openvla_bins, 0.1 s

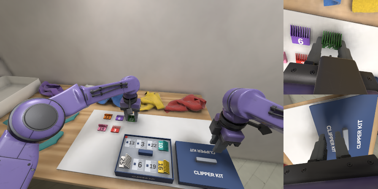R 278 190 464, 0 81 59, -13 58 -80, 23. L -54 127 668, 0 81 59, 99 8 -11, 40. Base. Camera 520, 0 -81 -59

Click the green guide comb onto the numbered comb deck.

128 128 128 128 128 128 61 128 119 122 128 128 128 94 128 128 128
